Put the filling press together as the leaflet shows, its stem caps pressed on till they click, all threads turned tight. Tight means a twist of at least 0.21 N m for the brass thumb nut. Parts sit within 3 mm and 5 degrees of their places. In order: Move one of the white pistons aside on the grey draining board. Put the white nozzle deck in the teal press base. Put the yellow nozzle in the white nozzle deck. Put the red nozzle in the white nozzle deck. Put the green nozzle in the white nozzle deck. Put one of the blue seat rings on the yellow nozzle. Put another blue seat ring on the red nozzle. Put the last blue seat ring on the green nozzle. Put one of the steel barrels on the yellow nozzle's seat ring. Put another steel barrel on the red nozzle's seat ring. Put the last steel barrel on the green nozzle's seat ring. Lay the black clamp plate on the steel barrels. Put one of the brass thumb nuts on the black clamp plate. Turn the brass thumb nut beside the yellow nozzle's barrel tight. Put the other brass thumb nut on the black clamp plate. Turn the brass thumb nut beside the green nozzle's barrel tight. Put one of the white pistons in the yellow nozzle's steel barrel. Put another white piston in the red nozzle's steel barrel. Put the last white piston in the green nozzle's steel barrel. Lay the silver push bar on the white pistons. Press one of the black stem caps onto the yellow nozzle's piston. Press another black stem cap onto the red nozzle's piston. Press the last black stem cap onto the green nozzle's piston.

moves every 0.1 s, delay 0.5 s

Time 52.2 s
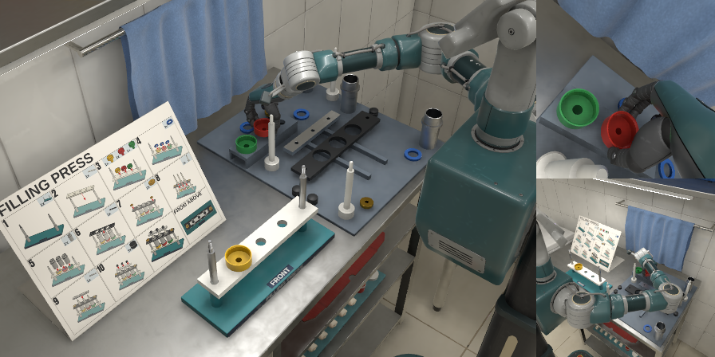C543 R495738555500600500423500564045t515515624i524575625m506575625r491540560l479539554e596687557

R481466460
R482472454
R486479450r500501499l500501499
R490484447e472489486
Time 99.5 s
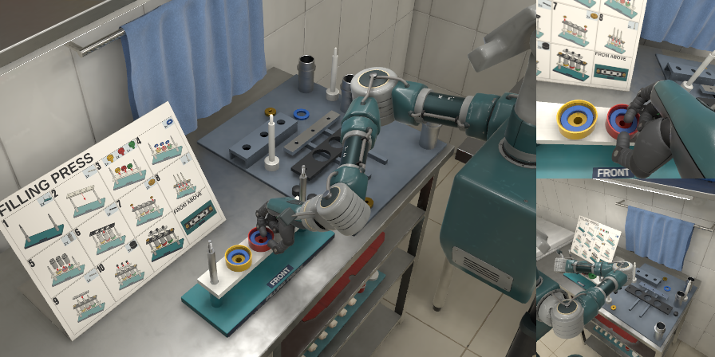C543 R498734452461592490452489587005t518532606i518561608m506543567r490542559l479541554e555690513

R474489549501503497500t500498499r500500502
R477493551501503497500r500500502
R480495553501503497500r500500502l501499501
R486496555501504496500e516493516
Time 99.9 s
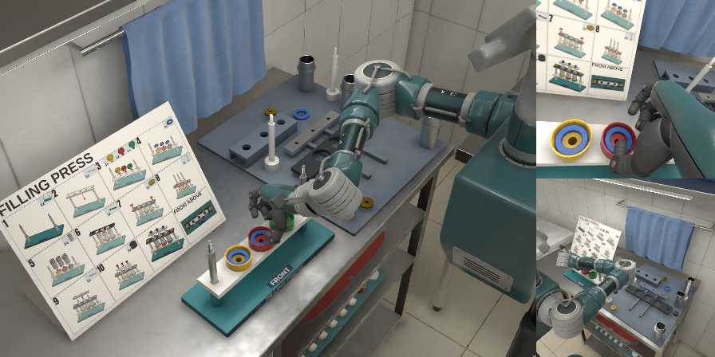C543 R494728458462592490453489588025t516519608i516576608m506543573r490540563l478540557e556687516

R491497556501505495500e517491516
R495499556501505495500l500500501e517494515
R499500556501505495500e517497514
R502500556501505495500e517498513
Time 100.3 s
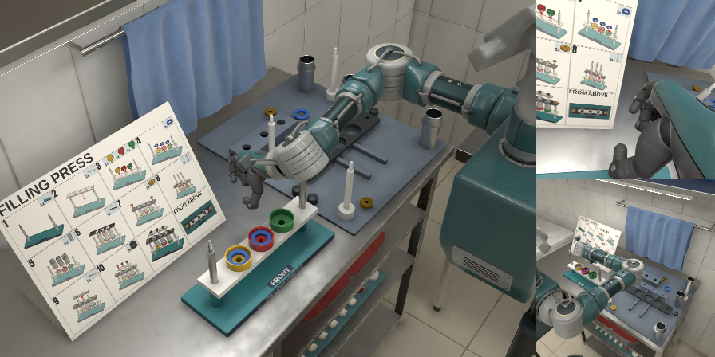C543 R482724482466594493456491589029t516516607i516578608m506543574r490540565l478540559e564682525

R505499556501505495500e518496513
R509501555501505495500e517495512
R511501555501505495500
R514501554500505495500
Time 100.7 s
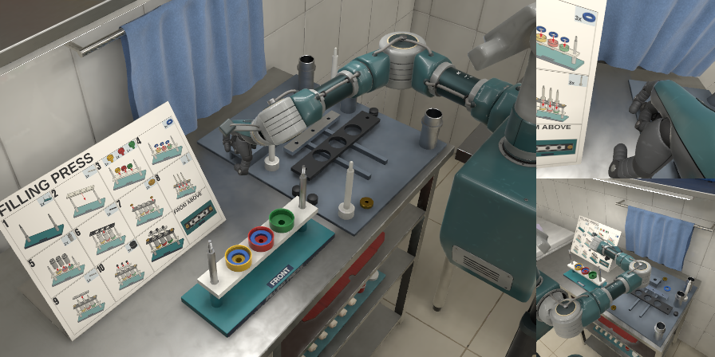C543 R479724506473596496462493592029t516516607i516578608m506543574r490540566l479539560e571679532

R516501553500505494500
R520503552501505494500
R523504551501504495500e516499509
R527507549500504495500
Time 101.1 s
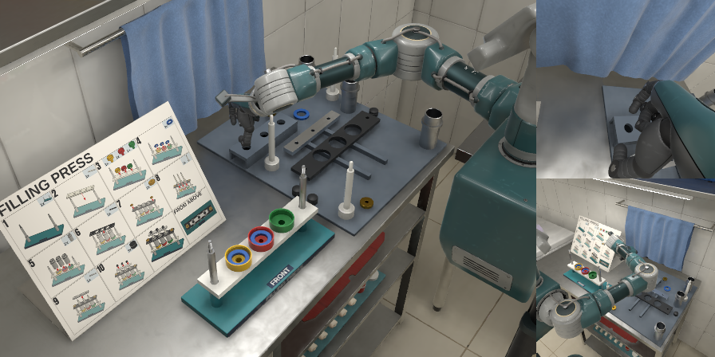C543 R481724527479598498467495594029t516516607i516578608m506543574r490540566l478539560e576678536

R531508546500504495500
R536512541500504495500e523503510
R538514538500504496500e526503510
R540518535500503496500e529507509
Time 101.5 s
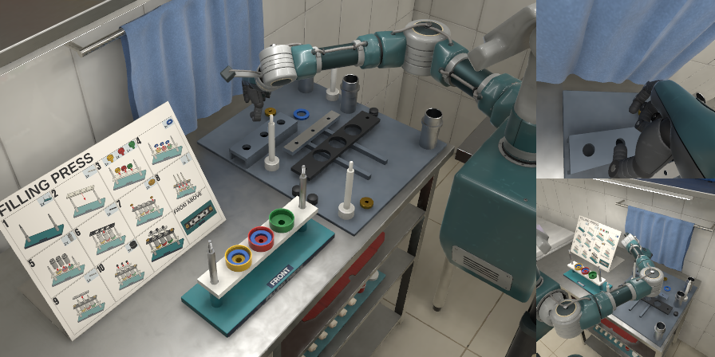C543 R489726553488599500474497596029t516516607i516578608m506543574r490540566l478539560e585677541

R540523531500503496500e528509507
R536530525e525511506
R531535519501502498500
R520533511
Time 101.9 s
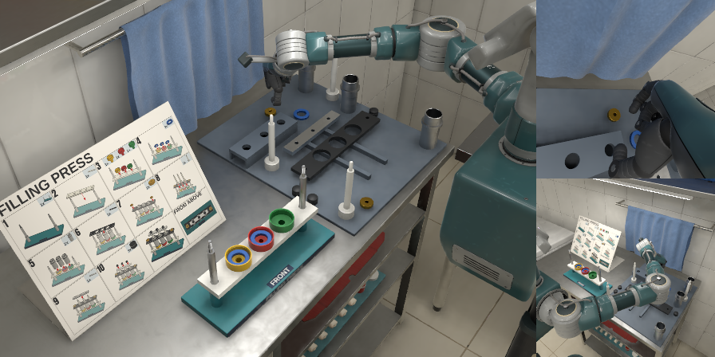C543 R501730570495600500478499598029t516516607i516578608m506543574r490540566l478539560e593678544

R510524505
R503514500500500500500
hold
hold
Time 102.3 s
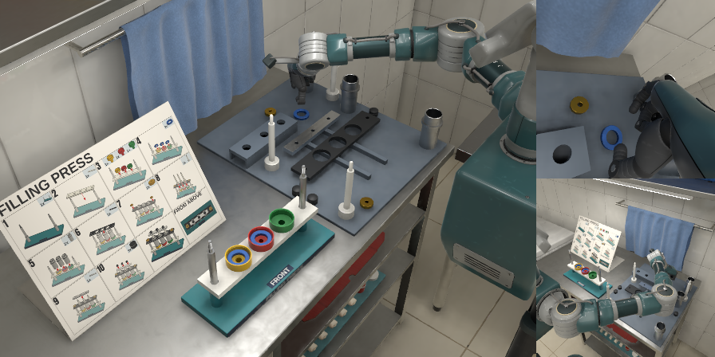C543 R519743584499600500482500598029t516516607i516578608m506543574r490540566l478539560e606683548

hold
hold
hold
R499499499
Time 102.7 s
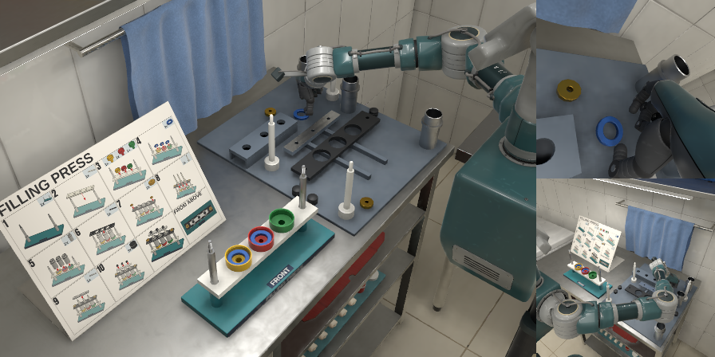C543 R521750586500600500483500599029t516516607i516578608m506543574r490540566l478539560e608686548

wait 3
R498505497
R496511496
R497514496
R499513498
R501512499
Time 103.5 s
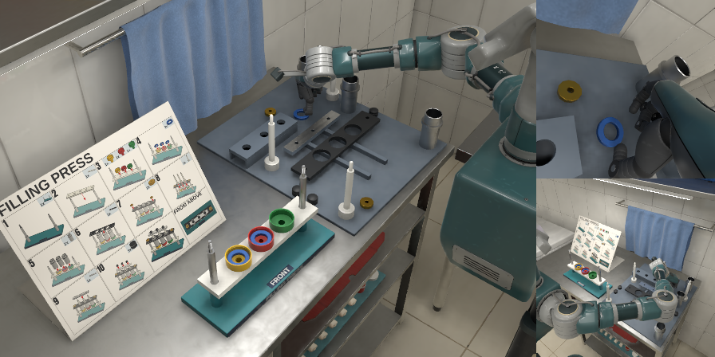C543 R521750586500600500483500599029t516516607i516578608m506543574r490540566l478539560e607686548

R501511499
R500507498
hold
hold
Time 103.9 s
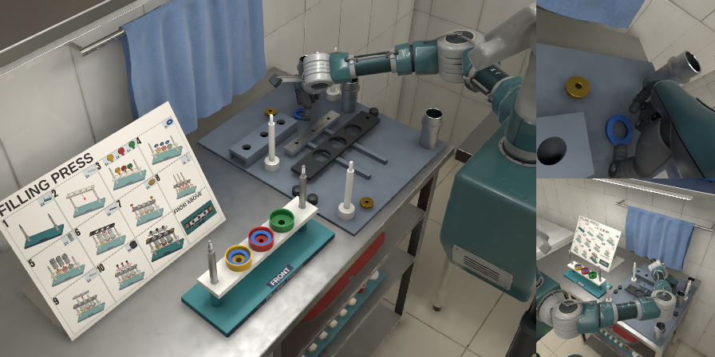C543 R519756585500600500483500599029t516516607i516578608m506543574r490540566l478539560e606689547

hold
Rt501505500i500495500
hold
Ri501495500
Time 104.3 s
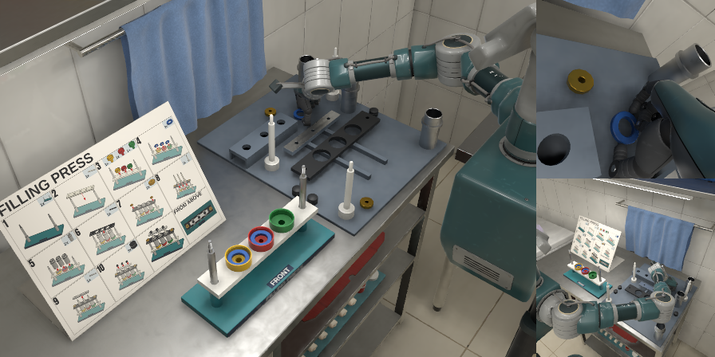C543 R520758585499600500483500599029t515516607i516578608m506543574r490540566l478539560e605690547

Rt500499500i500499500
Rt500501499i500497499m500500499r500500499l500500499
Rt500503499m500500497r500500497l501500497
Ri500496499
Rm500500497r500500497l501500497
Rm500500497r500500497l500500498
Rm500500497r500500497l500500498
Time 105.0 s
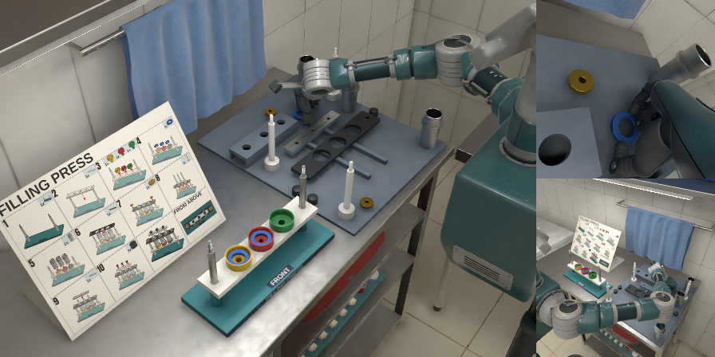C543 R519759585499600500483500599025t516519607i516574607m506543574r490540566l478539560e605690547

Rm500500497r500500497l500500498
hold
Rm500500497r500501498l500501498
hold
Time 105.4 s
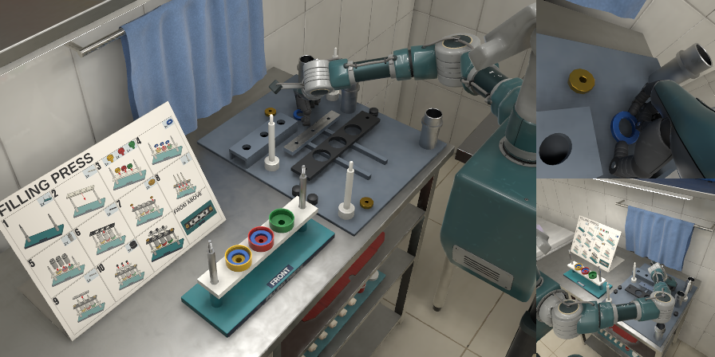C543 R519759585500600500483500599023t516520606i517573607m506543570r490540563l479540556e605690547

hold
R500495499t501503499m500501499r500501499l500501499
R500491499
R500487499e501493501
R501485497e499491502
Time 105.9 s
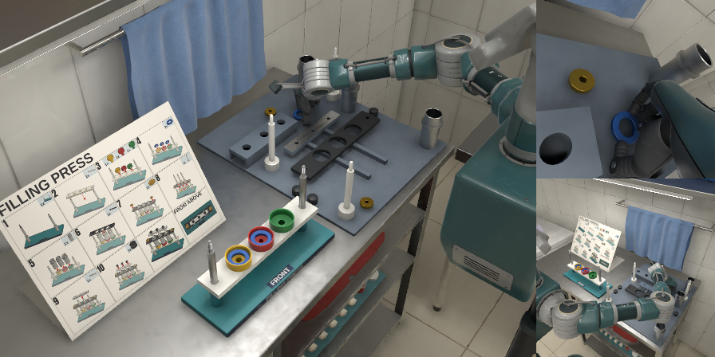C543 R519759585500600500483500599023t516520606i517573607m506544566r490541559l478541553e605690547

R500478492
R499469487
R498460479
R496455472
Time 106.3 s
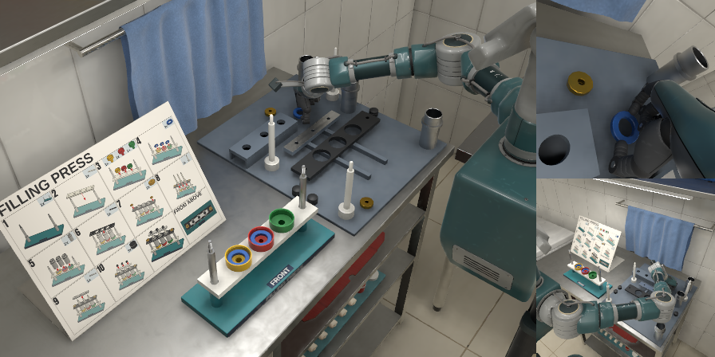C543 R519757585500600500483500599024t517520606i516573607m506544565r490541558l478541552e605690547

R494454468500501499500e495481500
R492455466e491479500
R490457463499502500500e488481498
R487461460499503500500e482484495
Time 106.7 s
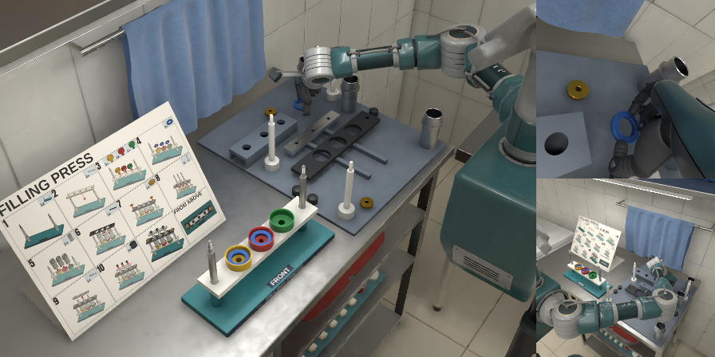C543 R519746582499600500483500599024t517520606i516573607m506544565r490541558l478541552e607685548

R483465458500503500500e475484493
R478472456500503499500e469487490
R474478454500504500500
R471488453500504500500
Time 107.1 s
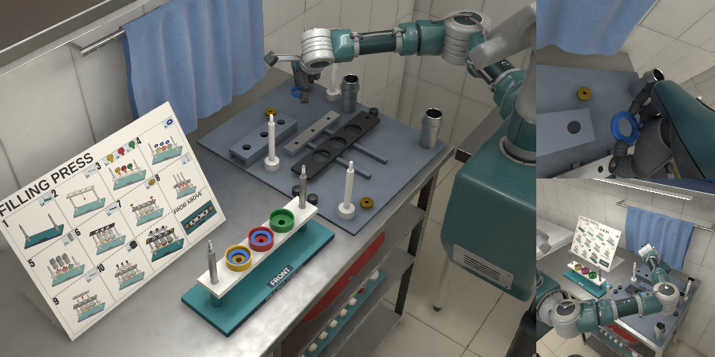C543 R517725567500600500485500599024t517520606i516573607m506544565r490541558l478541552e605675548

R469494453500504500500
R467499453500504500500e455493475
R467504454500504500500e458486472
R467506455500504500500e459483468
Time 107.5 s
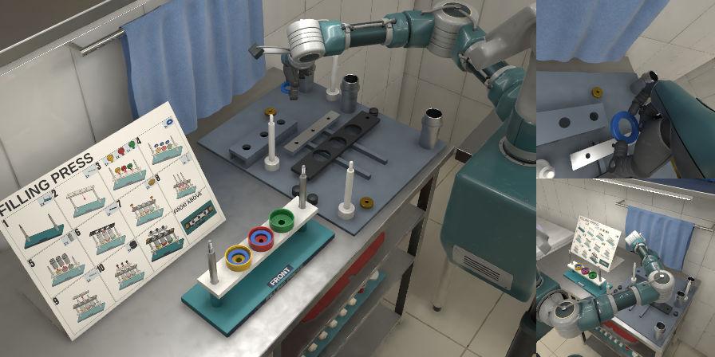C543 R510714551500600500489500599024t517520606i516573607m506544565r490541558l478541552e597670546

R468509455500505500500e460491465
R468510455500505500500
R470512455500504500500t499503500i501496499r499501499
R472514454500504501500
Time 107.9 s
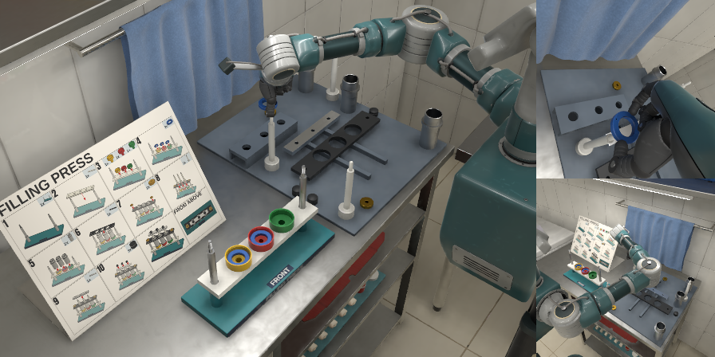C543 R495713529500600500495500600024t517520606i516573607m506544565r490541558l478541552e575666534

R475515452501504501500
R479515450501504501500e472511456
R487516449500504500500e476510458
R498515450500504500500
